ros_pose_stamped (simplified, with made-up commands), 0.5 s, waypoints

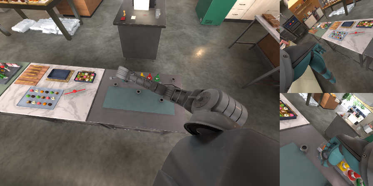R 574 -414 148, 0 0 -100, 66 -75 0, 38, tips 15 19 124, 24 72 125, 7 73 125, -11 42 56. L 553 293 437, 0 0 -100, -100 0 0, 96, tips 15 12 123, 21 -106 124, 4 -106 125, -13 -107 122. Base. Head -60 62. Camera 192 -56 819, 24 -41 -88, -86 -50 0
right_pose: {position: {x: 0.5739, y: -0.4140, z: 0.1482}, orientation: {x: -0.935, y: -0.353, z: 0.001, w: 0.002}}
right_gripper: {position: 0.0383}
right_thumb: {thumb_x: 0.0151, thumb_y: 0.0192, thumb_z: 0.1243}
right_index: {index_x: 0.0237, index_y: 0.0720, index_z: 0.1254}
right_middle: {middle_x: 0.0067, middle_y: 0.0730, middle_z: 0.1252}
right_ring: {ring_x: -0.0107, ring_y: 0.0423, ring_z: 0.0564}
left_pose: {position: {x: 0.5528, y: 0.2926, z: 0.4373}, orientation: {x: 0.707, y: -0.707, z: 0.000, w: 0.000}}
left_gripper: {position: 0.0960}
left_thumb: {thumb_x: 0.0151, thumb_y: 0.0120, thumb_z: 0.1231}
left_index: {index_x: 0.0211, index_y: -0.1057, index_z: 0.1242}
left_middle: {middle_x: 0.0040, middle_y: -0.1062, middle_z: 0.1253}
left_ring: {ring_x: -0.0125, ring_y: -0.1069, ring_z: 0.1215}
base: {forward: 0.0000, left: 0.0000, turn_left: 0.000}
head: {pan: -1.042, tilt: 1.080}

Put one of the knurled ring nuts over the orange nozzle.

right_pose: {position: {x: 0.6158, y: -0.5090, z: 0.1508}, orientation: {x: -0.905, y: -0.426, z: -0.002, w: -0.003}}
right_gripper: {position: 0.0237}
right_thumb: {thumb_x: 0.0170, thumb_y: 0.0416, thumb_z: 0.1192}
right_index: {index_x: 0.0227, index_y: 0.0606, index_z: 0.1235}
right_middle: {middle_x: 0.0064, middle_y: 0.0624, middle_z: 0.1222}
right_ring: {ring_x: -0.0107, ring_y: 0.0424, ring_z: 0.0564}
left_pose: {position: {x: 0.5532, y: 0.2921, z: 0.4370}, orientation: {x: 0.707, y: -0.707, z: 0.000, w: 0.000}}
base: {forward: 0.0000, left: -0.0001, turn_left: 0.000}
head: {pan: -1.041, tilt: 1.080}
